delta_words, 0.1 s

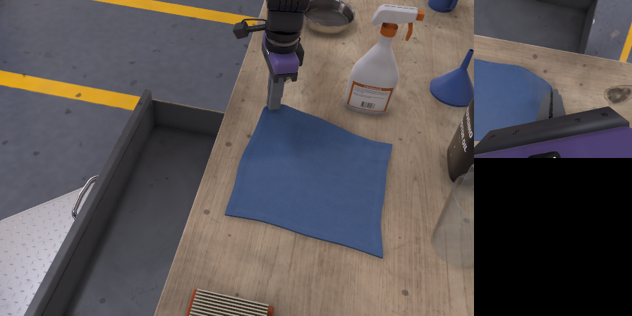R 119 734 853, 1 100 0, -18 0 98, 3. Camera 972, 4 73 68, 100 -6 0

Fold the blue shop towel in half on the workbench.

R left 10 up 26 near 32 cw 10 close 3
